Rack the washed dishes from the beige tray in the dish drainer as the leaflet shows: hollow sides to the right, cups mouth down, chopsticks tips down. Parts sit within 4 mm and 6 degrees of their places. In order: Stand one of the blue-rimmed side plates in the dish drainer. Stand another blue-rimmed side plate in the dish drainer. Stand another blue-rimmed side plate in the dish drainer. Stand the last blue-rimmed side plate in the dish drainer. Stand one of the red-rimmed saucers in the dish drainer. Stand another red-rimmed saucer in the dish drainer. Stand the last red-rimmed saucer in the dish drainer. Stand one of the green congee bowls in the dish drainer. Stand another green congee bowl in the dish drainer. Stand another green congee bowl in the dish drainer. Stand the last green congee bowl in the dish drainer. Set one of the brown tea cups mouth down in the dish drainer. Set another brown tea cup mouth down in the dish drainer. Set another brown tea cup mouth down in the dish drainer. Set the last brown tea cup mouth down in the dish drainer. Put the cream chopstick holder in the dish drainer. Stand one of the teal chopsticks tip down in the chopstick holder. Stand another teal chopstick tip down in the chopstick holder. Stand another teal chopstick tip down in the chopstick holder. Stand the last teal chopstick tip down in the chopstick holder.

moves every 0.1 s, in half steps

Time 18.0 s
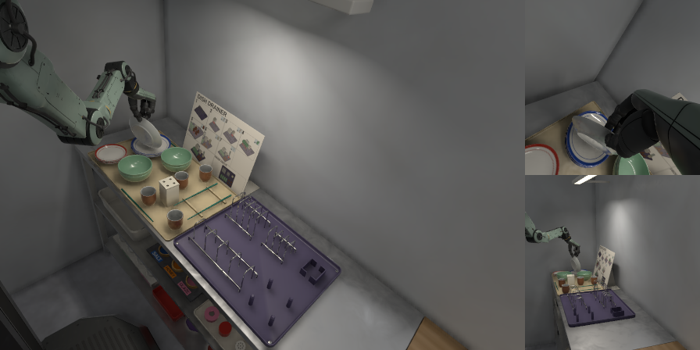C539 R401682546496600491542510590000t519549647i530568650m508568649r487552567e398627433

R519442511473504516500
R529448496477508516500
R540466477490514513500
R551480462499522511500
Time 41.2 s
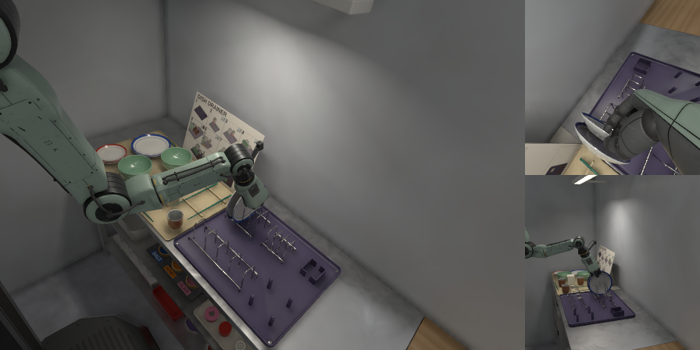C539 R519687455480570568572558461003t519544648i531566650m508565648r487552567e430643386

R500500500t500498500i500503500m500503500
Rt500497500i500503500
Rt500499500i500502500r500500501
R500498500t500498500i500504500m500504501r500498505
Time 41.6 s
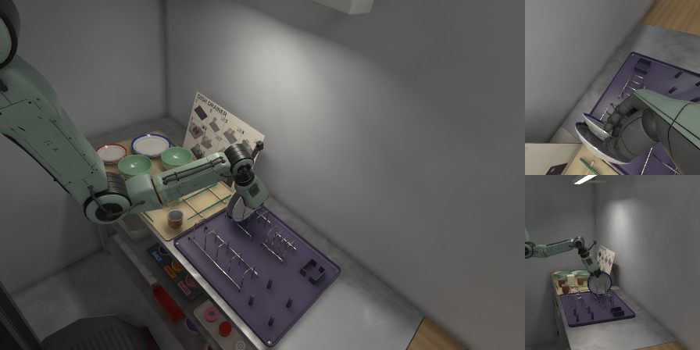C539 R519687455480570568572558461008t519541648i530569650m508568648r487552568e430643386

R500492500r500497508
R500480500t500498501i500504500m500504501r500497508
R498468499r500499506
R497462501r500500504
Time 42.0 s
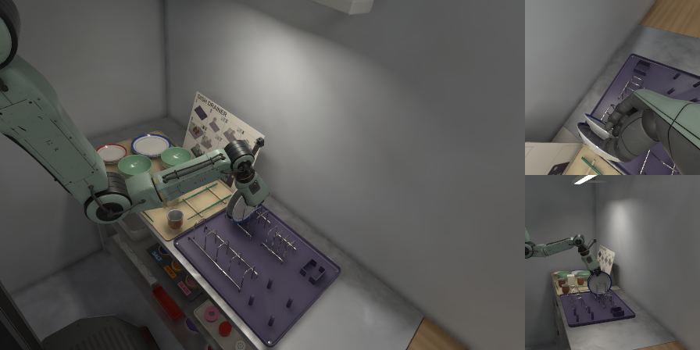C539 R519683455480570568572558461014t519540649i530573650m508573650r487548577e431643386

R499464502
R502476501r500500502
hold
hold
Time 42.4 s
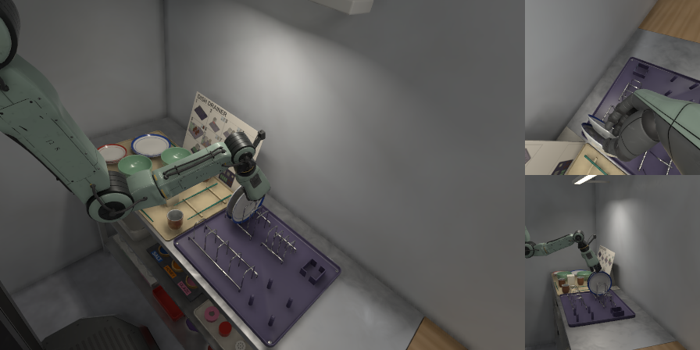C539 R519678455480570568572558461014t519539649i530573650m508573650r487548580e432643387

hold
R482488511500492496500t501499500i500501500m500501500
R464476525498484490500t501498500i500502500m500502500
R444466540496476485500
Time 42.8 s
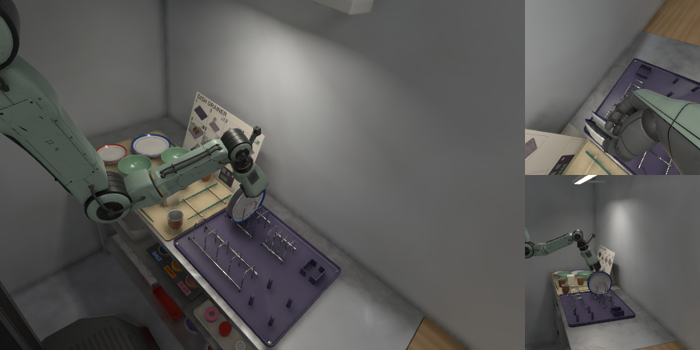C539 R515675457478572566576555465016t519539649i530574650m508574650r487548580e430643387

R427460552496470480500t500498500
R418462557494468480500i500501500m500501500
R418470557494468480500t500498500i500501500m500502500
R418476559496468480500i500502500
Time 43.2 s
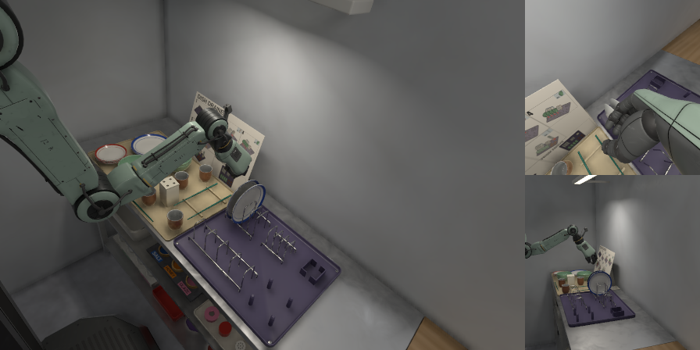C539 R498667469476578557590540483019t519537649i530575650m508575650r487548580e421645387

R418482559496468480500m500502500
R411488564497466479500t500498500i500502500m500502500
R402494569495464478500
R399502570496462476500t500498500i500502500m500502500
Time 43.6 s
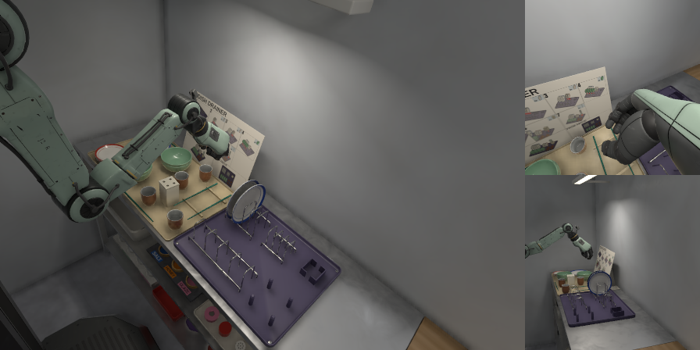C539 R478665483477585547597523506024t519535649i531578650m508578650r487548580e414646387

R399510570496462476500
R400518568495464478500t500498500i500502500m500502500
R403526567497464479500
R405532566497464479500t500498500
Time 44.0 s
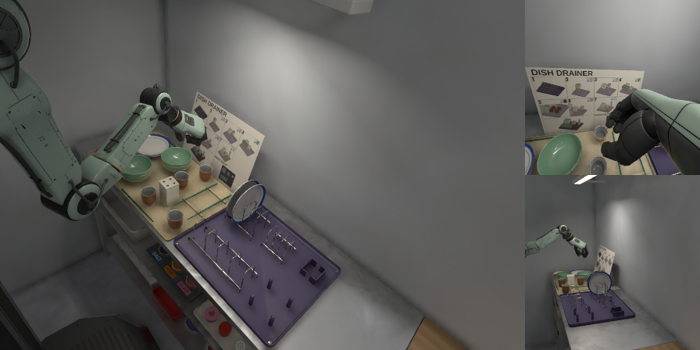C539 R455669498481591537594506533028t519533649i531580650m508580650r487548580e409647388

R405538566495466478500i500501500
R406544564495466478500
R407552563496466480500
R410558560496468480500
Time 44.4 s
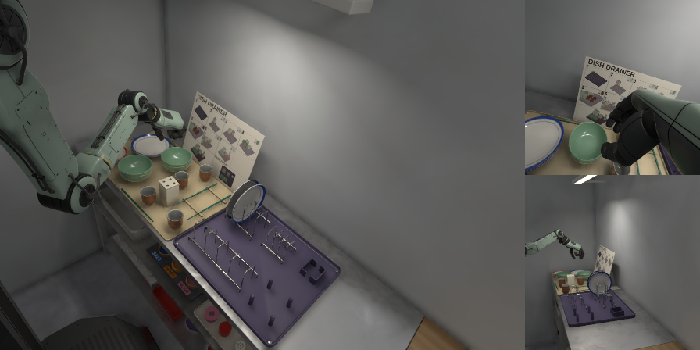C539 R434679512489595529582493557030t519532649i531581650m508580650r487548580e405646392

R413560559496468480500
R416566558498468481500
R418570557498470481500
R422574554496470480500
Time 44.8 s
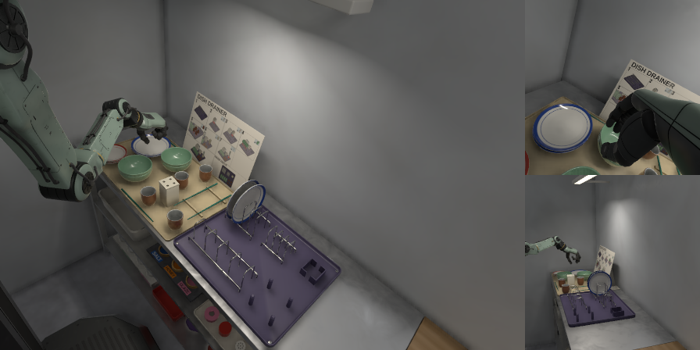C539 R416693524498597523564483575030t519532649i531581650m508580650r487548580e402644400

R428574550498470481500
R435572545499474484500
R443566537497478488500
R459550527498484490500
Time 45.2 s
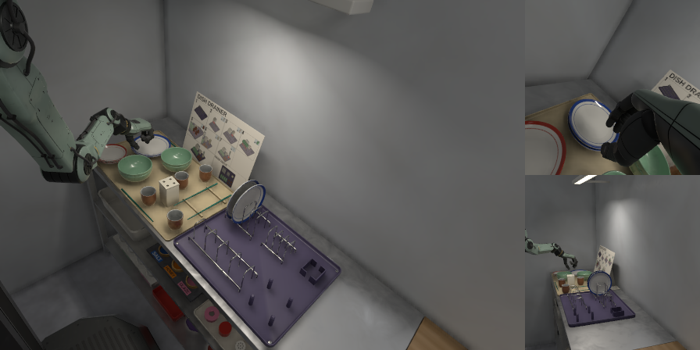C539 R401709534507598521544478587030t519532649i531581650m508580650r487548580e397640411

R475532517499490493500
R489516508499494497500
hold
hold
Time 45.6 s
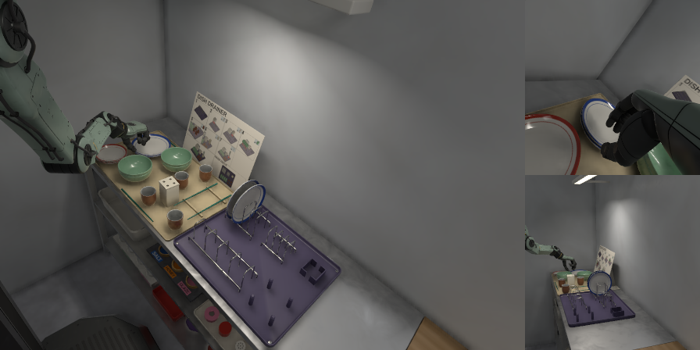C539 R397714537510597520539478589030t519532649i531581650m508580650r487548580e396638415

R502500501
hold
R502502501
R502516501
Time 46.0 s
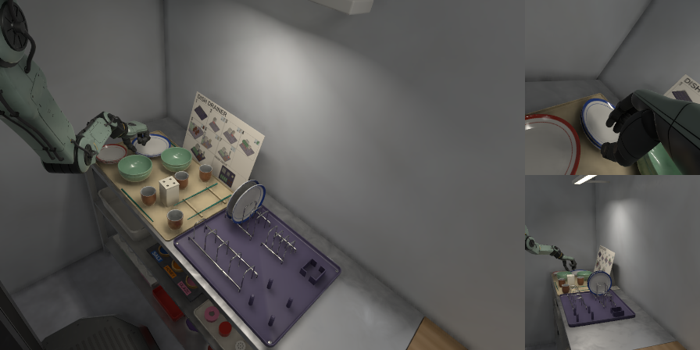C539 R397714537509597520539478589030t519532649i531581650m508580650r487548580e396638415

R500532500
R499540502
R501538503
R502528505
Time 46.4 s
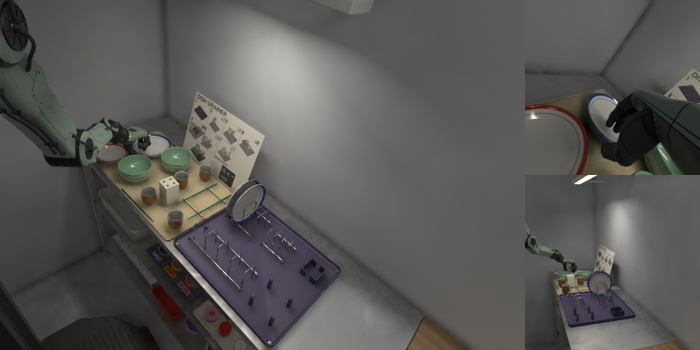C539 R397722537509597520539478589030t519532649i531581650m508580650r487548580e395635420

R502516505
R503506504
hold
hold
